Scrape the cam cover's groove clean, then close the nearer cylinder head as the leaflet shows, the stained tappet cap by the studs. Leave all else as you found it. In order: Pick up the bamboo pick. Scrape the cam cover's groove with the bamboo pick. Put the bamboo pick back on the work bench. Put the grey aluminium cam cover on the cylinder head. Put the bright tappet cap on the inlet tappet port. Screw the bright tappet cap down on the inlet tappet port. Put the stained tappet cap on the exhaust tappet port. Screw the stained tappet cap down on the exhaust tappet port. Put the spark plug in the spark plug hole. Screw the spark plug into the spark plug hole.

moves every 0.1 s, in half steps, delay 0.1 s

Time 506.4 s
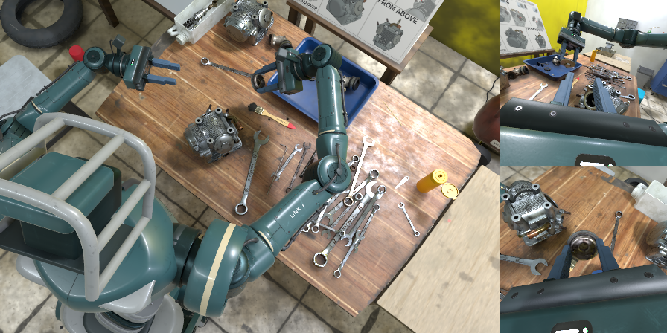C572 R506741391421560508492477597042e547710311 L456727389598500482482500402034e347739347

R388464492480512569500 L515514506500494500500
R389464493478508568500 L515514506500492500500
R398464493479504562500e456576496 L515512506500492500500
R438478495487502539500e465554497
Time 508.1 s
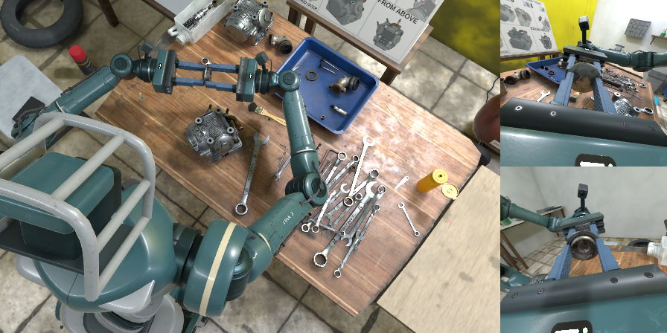C572 R475730389401500511511500599042e539732308 L473729389599500489489500401035e359742351

hold
hold
hold
L503500499
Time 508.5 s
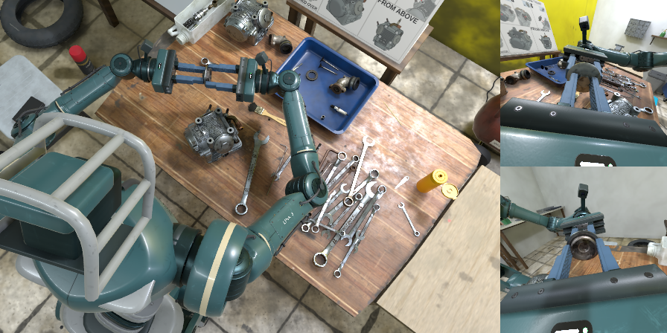C572 R475731389401500511511500599042e539732308 L473729389599500489489500401022e358742351

L503500499
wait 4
R497500501498500499540
R497500501498500499540
R496500500500500500540
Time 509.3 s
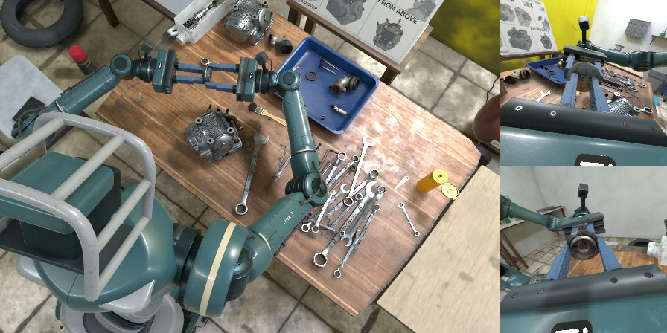C572 R475730389401500511511500599051e539731308 L473729389599500489489500401021e359742351

R496500500500500500540
R498500499500500500531
hold
hold
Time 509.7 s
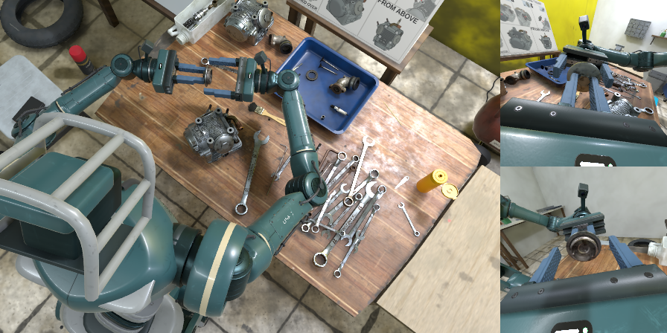C572 R474730389401500511511500599088e538731308 L473729389599500489489500401021e359742351

hold
R521498496503500499500
R557496488508500498500
R567492483530502492500
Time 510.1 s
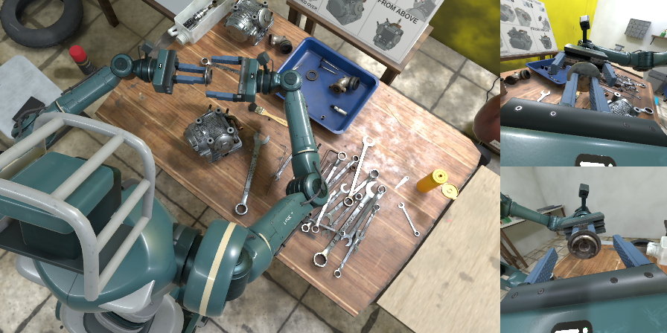C572 R477730388401501511511498599097e539731308 L473729389599500489489500401021e359742351

R541488480566504480500
R514484478590502470500 L498502499501502503500
R504482477597500465500e528498467 L497506498503510506500
R500482475597496465500e528496467 L496510500506514510500
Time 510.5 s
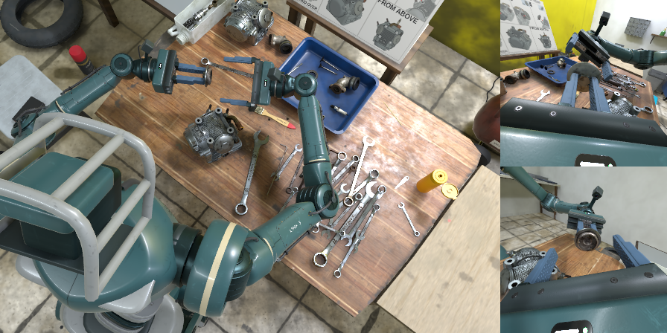C572 R485727383402510516508448585097e545731302 L473729389599502488488500401021e359742351

R500482475598494464500 L495510497508516511500
R501486473595490462500 L495510497507516513500
R500490472594486459500 L495510497505516512500
R501492473593482456500 L494510499506516510500
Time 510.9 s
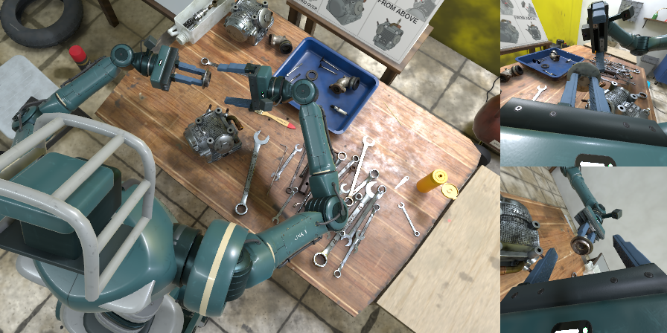C572 R485724378406524523483406529097e550731295 L472731389597511476476504403021e360738355

R500496475592480455500 L492510498508516511500
R502498476590476454500e513496480 L493510496507516513500
R500502475586472452500e513494480 L495510497506516510500
R502502476585468451500e513494482 L494510499506518510500
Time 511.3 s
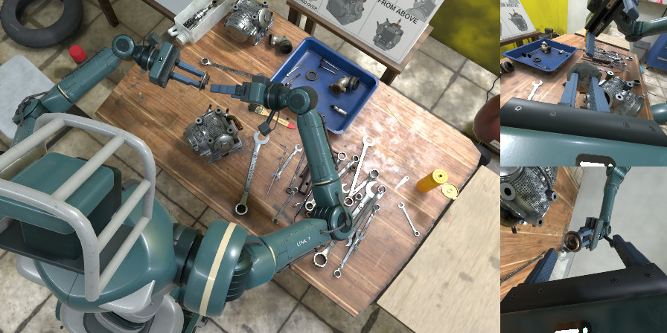C572 R485723372412537530453421461097e553731290 L471733388592520466464506407021e363735358

R500504475584466449500 L494510499506518510500
R501504473582464448500 L494510499506516510500
R501504473580460447500 L492510498506516510500
R503504474577456445500 L492510498505516512500
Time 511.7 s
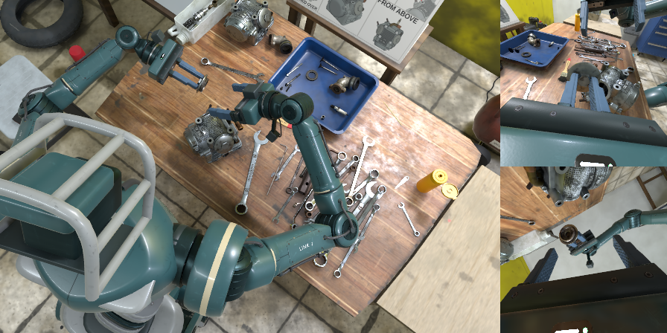C572 R486724367421549536450481415097e555730286 L469736388585528455452507413021e367731361

R503504474573454443500 L492508498506518510500
R501504473572452442500 L492510498506518510500
R501504473569450442500 L494510499504518509500
R501504473566448440500 L494508499504516509500
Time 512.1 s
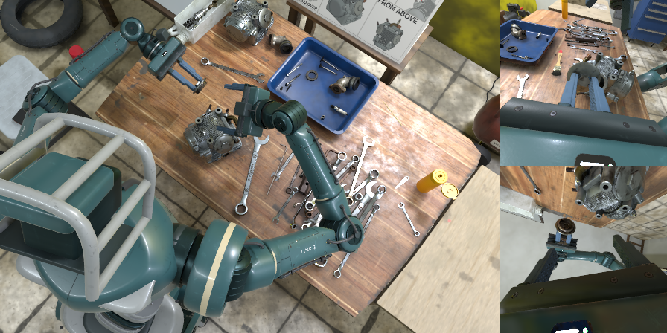C572 R486725361431560540488545411097e557728283 L468738387576537446440506420021e371728364

R504504472562444439500 L492508498506518510500
R503506474560442438500 L491508500506518510500
R504510477559440437500 L492510498504518509500
R503514474554438436500 L492510498504518509500
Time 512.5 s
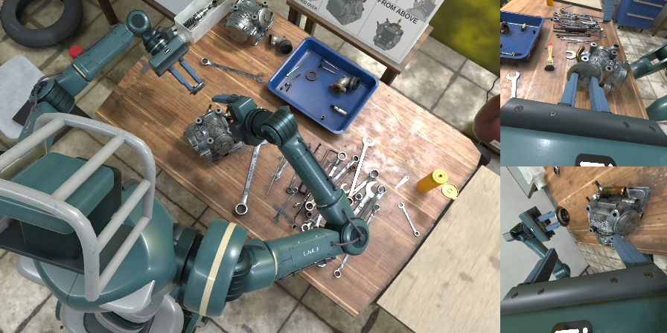C572 R487726355444570544547571448097e559725281 L466740387566543438430505429021e377724367

R502520471550436436500 L491508500504518509500
R505526471546434434500 L491508500504518509500
R505532471543432432500 L492508498504518509500
R504534472540430433500 L491508500504518509500
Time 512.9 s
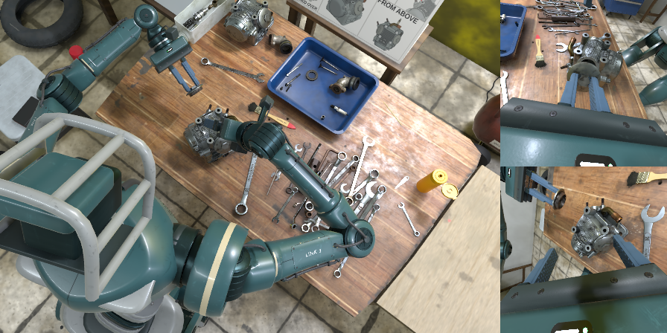C572 R487731349457577547589546505097e561722279 L464742387554549432421502439021e383720368

R502536471535428433500 L491508500504518509500
R503528479525444447500 L494508499503514506500
R501512489512472475500
hold
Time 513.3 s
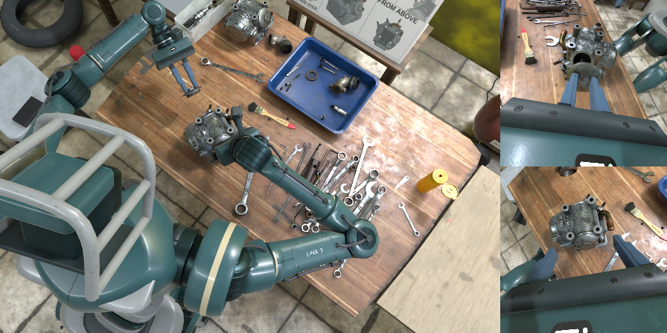C572 R488737344469582548586502551097e562720278 L463743386543554428415499448021e389717369

R500500500
hold
R496516507500502500500
R488542521500504500500
R482556529497506501500
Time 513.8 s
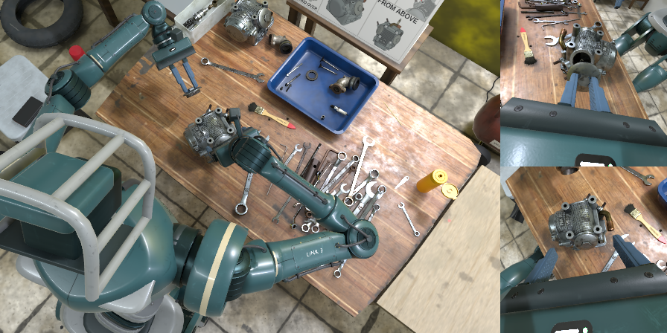C572 R488739345470582549586501552097e562720278 L463743386543554428415499448021e390717369

R483552527
R485542523500502500500
R488536521
R491526516
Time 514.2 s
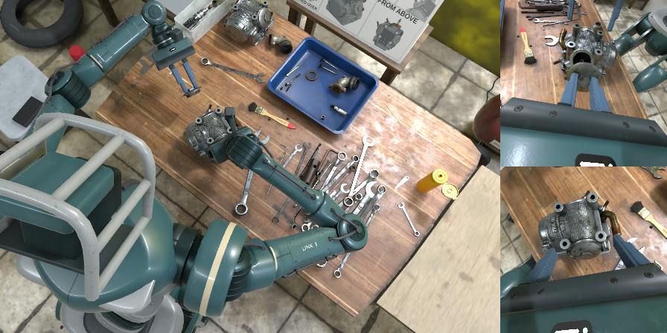C572 R484750351471583548587502549097e558727282 L463743387543554428415499448021e390717369

hold
hold
R500498500
hold
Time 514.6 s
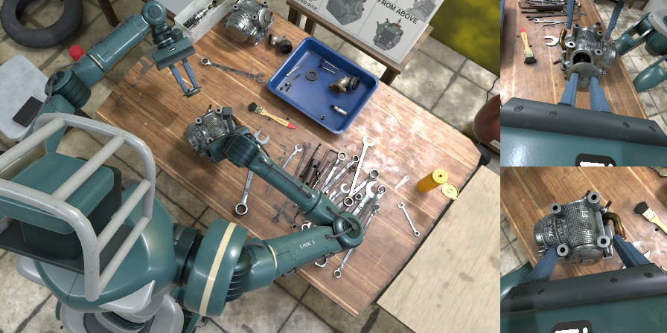C572 R483753352471582549587502549097e557729283 L463743387543554428415499448021e390717369

R500500500500500500473
R500500500
hold
hold
hold
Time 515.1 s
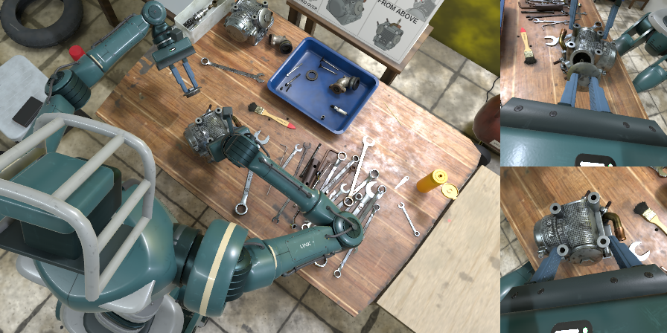C572 R483753353471582549587501549083e557729283 L463743387543554428415499448021e390717369

hold
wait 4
L516510484481478533500
L531520469464456565500e510502499
L531524465454446577500e504500497
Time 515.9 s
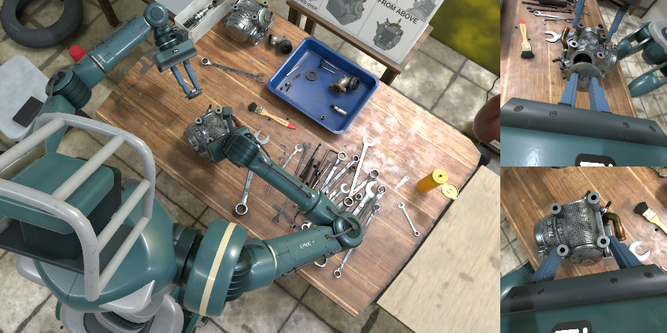C572 R483753353471582549587501549082e557729283 L465745384542554427422480440021e390717369

L519520470454442577500
L515518474455440580500
L514518476458442575500
L512514479474464547500
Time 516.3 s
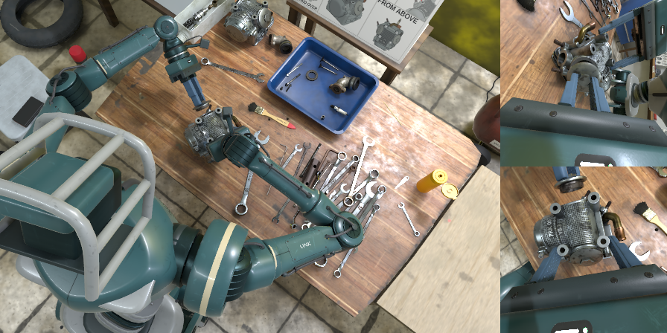C572 R483753353471582549587501549082e557729283 L469749378541554427479427434021e390718369

L506510485
L506506490499498502500
L504506493
L502504497
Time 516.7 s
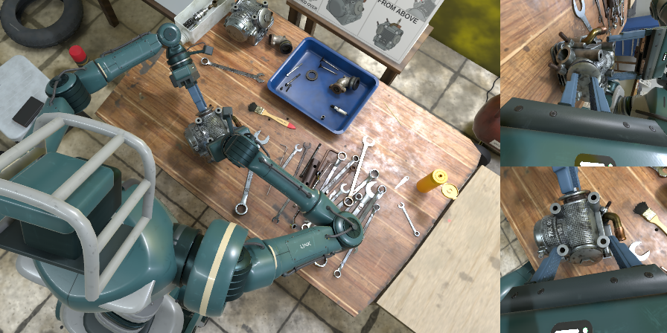C572 R483753353471582549587501549082e557729283 L471751375541554427496421439021e389719368

hold
hold
L501504498520526465500
L502504497539552430500
L502504497547562416500
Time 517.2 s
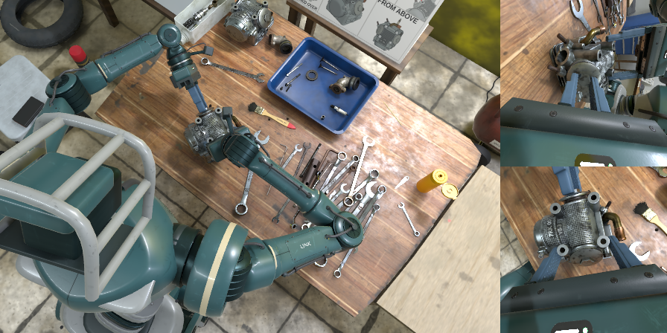C572 R483753353471582549587501549082e557729283 L471751375542554427484425436021e389720368

L502504497547564416500
L502504497550566416500
L502504497550566416500
L502504497548566415500e505508496
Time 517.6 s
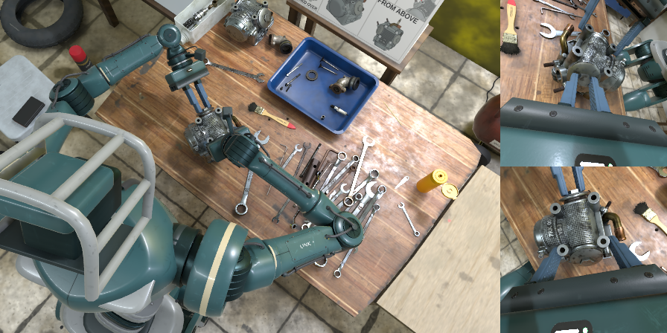C572 R483753353471582549587501549082e557729283 L471752375542554427423479440021e390723367

L502504497548566415500
L502504497548566415500
L502504497548564415500
L502504497550564416500
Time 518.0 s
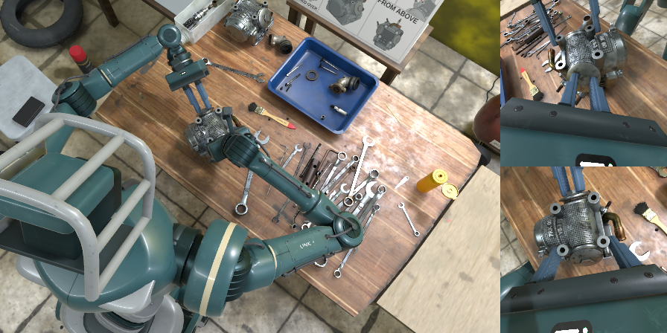C572 R483753353471582549587501549082e557729283 L471752375542554427413548486021e391725366

L502502497550564416500
L502502497550566416500
L502502497550566416500
L502502497548564415500
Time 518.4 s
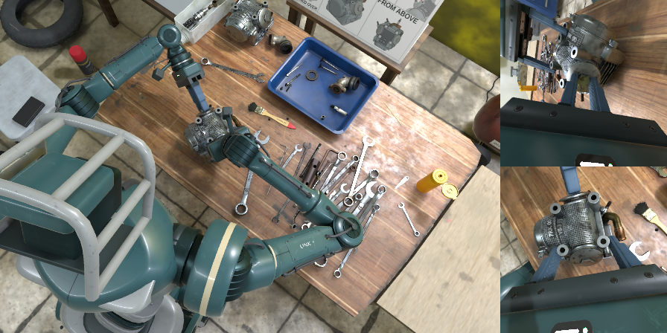C572 R483753353471582549587501549082e557729283 L471751375542554427464584542021e392727365

L502502497548564415500e502504497
L502502497550566416500
L502502497550566416500
L500504496548564415500
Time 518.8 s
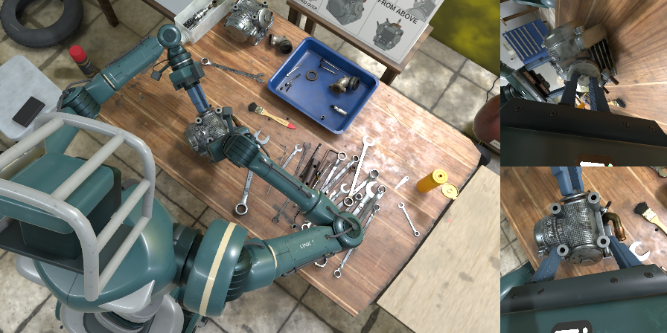C572 R483753353471582549587501549082e557728283 L472751374542554427540561568021e393728364

L500504496547564416500
L500504496549564417500
L500504496550566416500
L502504497550566416500
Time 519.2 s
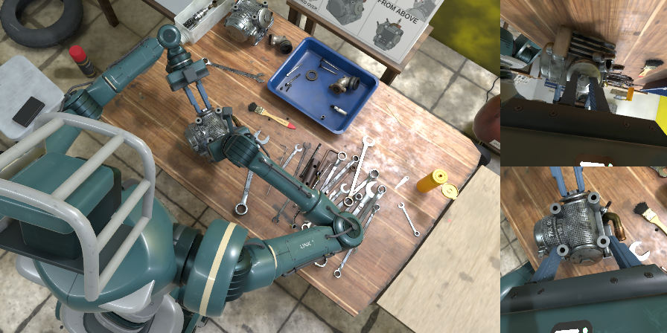C572 R483753353471582549587501549082e557728283 L471751374542554427588497548021e394730363

L502504497548566415500
L502504497548566415500
L502504497547560421500
L500500500528538449500
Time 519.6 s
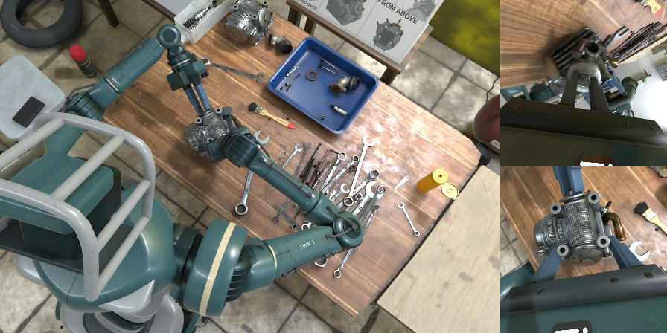C572 R483753353471582549587501549082e557728283 L471751374542554427575434493021e395731362

L498498503511516481500
hold
hold
L498498503480474535516e493490508
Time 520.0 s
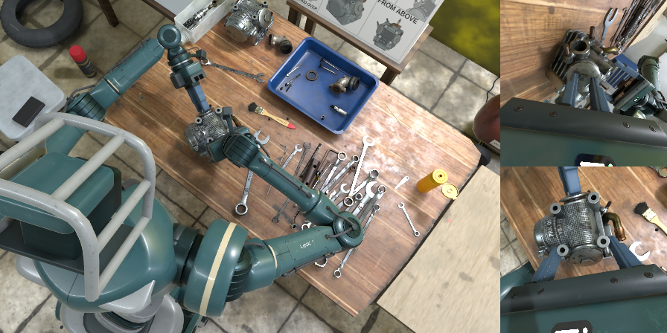C572 R483753353471582549587501549082e557728283 L471752374541554427555421473021e395732362

L498498503460446571500
L498498503452436585500
L501498503452436585500
L500500500452436585500
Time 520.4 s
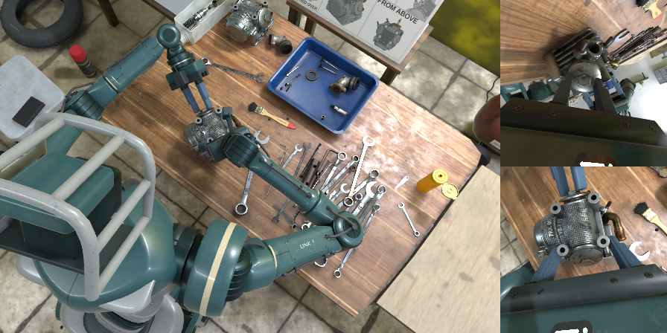C572 R483753353471582549587501549082e557729283 L471751375541554427586449511037e394730363

L500500500452436585500
L500500500450436584500
L500500500450436584500
L500500500452436585500e492488507
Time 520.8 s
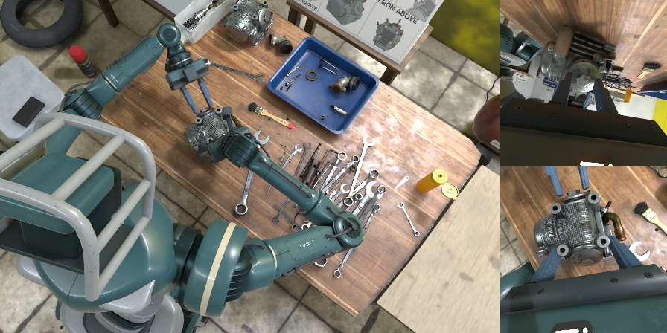C572 R483753353471582549587501549082e557729283 L471751375541554427579518558037e394729363

L500500500452436585500
L499500502452436585500
L498500499449434586500
L500500500450434584500
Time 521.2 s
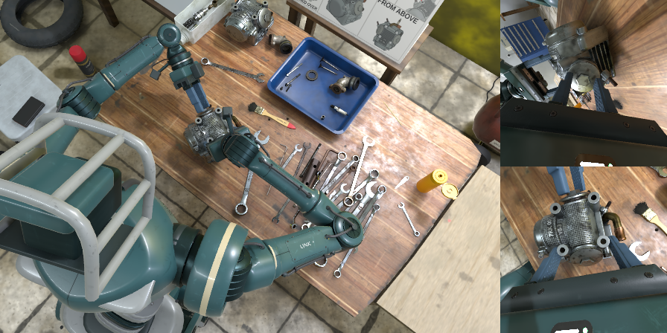C572 R483753353471582549587501549082e557729283 L471751375541554427516575565037e393727365

L500500500452436585500
L500500500452436585500
L500500500450436584500e494488506
L500500500450436584500
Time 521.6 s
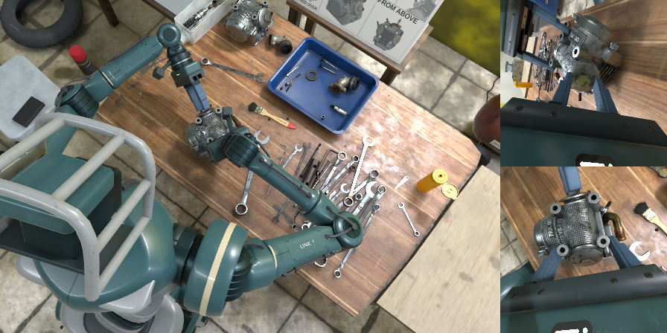C572 R483753353471582549587501549082e557729283 L471751375541555427441577525037e392726365

L500500500452436585500
L500500500452436585500
L500500500450436584500
L500502500451434587500
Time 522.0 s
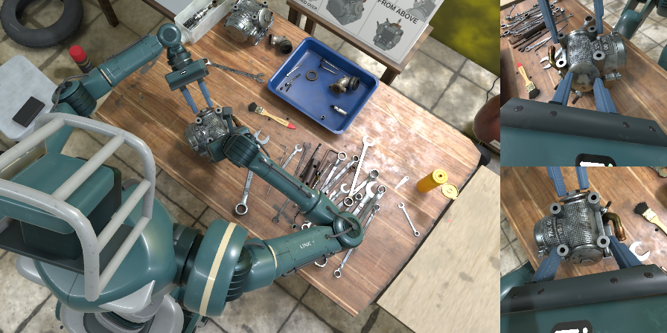C572 R483753353471582549587501549082e557729283 L471751375541554427409525467037e391724366

L500500500452434585500e492486507
L501500498452436585500
L502502497453440579500
L502502497470462550500
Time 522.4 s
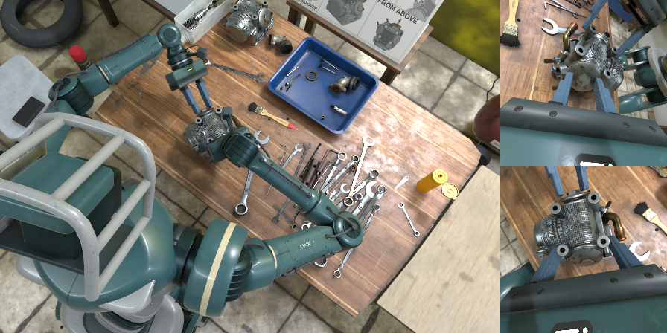C572 R483753353471582549587501549082e557729283 L471751375541554427441455433037e390721367

L500500500490486517500
hold
hold
L500500500500500500473
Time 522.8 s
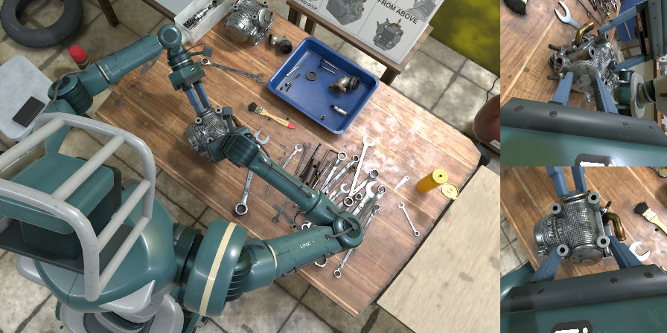C572 R483753353471582549587501549082e557729283 L471752374541554427465435432037e390721368

hold
hold
hold
hold
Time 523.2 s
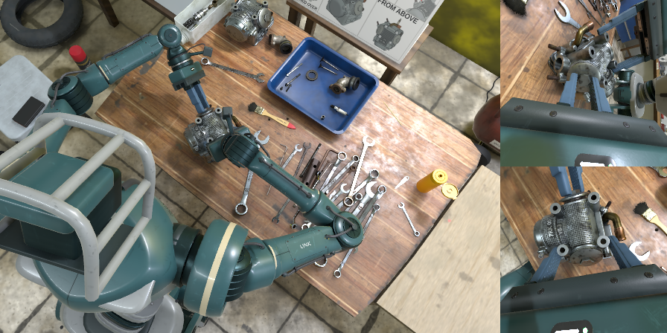C572 R483753353471582549587501549082e557729283 L471752374541554427465435432022e390721368

hold
L500500500503504495500
L500500500520526465500
L500500500538550432500
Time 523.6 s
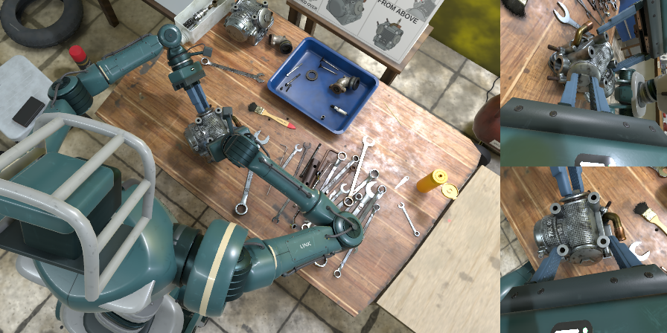C572 R483753353471582549587501549082e557729283 L471752374541554427460438432021e390721368

L500500500547562416500
L500500500548564415500e504506497
L500500500548566415500
L500500500548564415500
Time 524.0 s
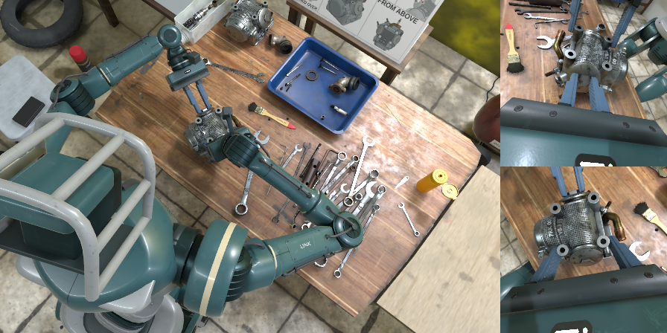C572 R483753353471582549587501549082e557729283 L471752374542554427413501451021e390723367

L500500500548564415500
L500500500548566415500
L500500500548566415500
L500500500548564415500
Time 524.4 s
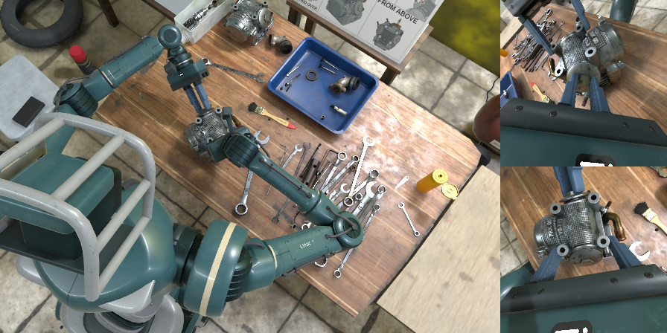C572 R483753353471582549587501549082e557729283 L472752374541554427424565505021e391726366

L498500499548564415500
L498500499548564415500
L498500499549566413500e501504498
L500500500548566415500
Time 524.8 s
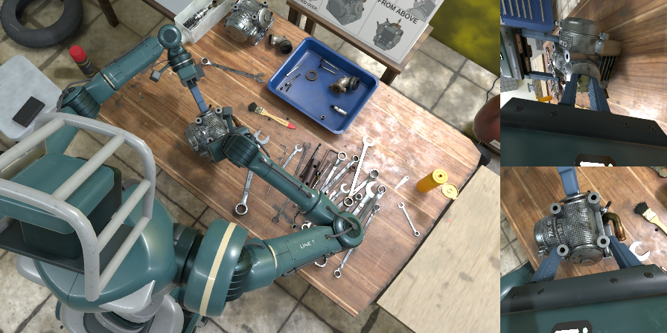C572 R483753353471582549587501549082e557729283 L472752374542554427489583555021e392728364

L500500500548564415500
L500502500548564415500
L500502500548566415500
L500502500548566415500
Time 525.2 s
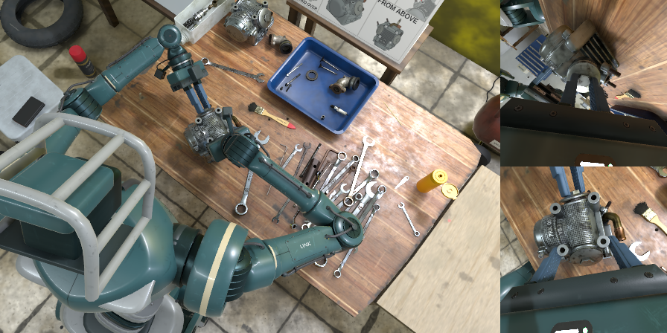C572 R483753353471582549587501549082e557729283 L472752374541554427562542566021e393729364

L500502500548564415500
L500502500548564415500
L500502500549564413500
L500502500549564413500
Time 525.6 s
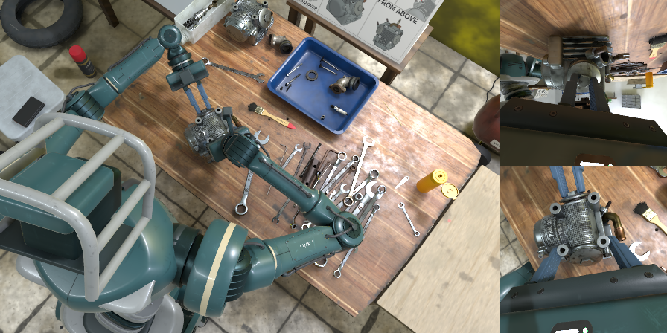C572 R483753353471582549587501549082e557729283 L471752374541554427591471530021e394730363

L500502500550564416500e500500500
L500502500547560421500
L500500500528538449500
hold
